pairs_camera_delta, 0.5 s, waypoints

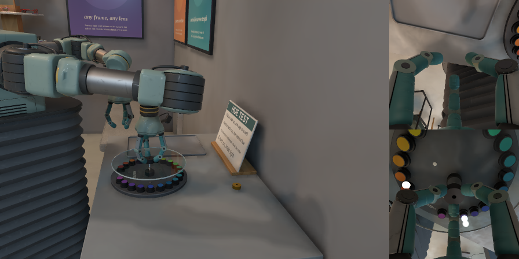R -150 93 973, -5 94 33, 38 32 -87, 25, tips 0 -20 146, 18 10 146, -18 10 146. L -289 -23 1156, -4 94 33, 80 23 -56, 39, tips 0 28 147, 24 -14 147, -24 -13 146. Base. Camera 491, 5 -94 -33

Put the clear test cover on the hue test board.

R: position x=+0 y=+13 z=+4 rotation rx=+0.0 ry=+0.0 rz=+0.0 grip=-15 thumb thumb_x=+0 thumb_y=+15 thumb_z=-7 index index_x=-20 index_y=-11 index_z=-11 middle middle_x=+21 middle_y=-11 middle_z=-12 | L: position x=+0 y=+0 z=+0 grip=+1 thumb thumb_x=+0 thumb_y=-1 thumb_z=+0 index index_x=+0 index_y=+0 index_z=+0 middle middle_x=+0 middle_y=+0 middle_z=+0 | base forward=+0 left=+0 turn_left=+0.0
